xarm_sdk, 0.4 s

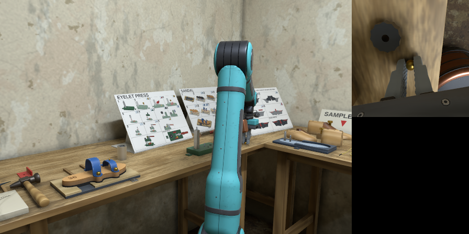R 151 -656 18, 0 0 -100, -99 17 0, 12. Camera -189 782 386, 46 -87 -17, -89 -46 0
arm.set_servo_cartesian([151.4, -655.7, 17.6, 180.0, 0.2, -99.9])
arm.set_gripper_position(95)

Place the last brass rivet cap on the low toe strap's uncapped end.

arm.set_servo_cartesian([151.5, -654.9, 53.9, 180.0, 0.1, -99.9])
arm.set_gripper_position(0)
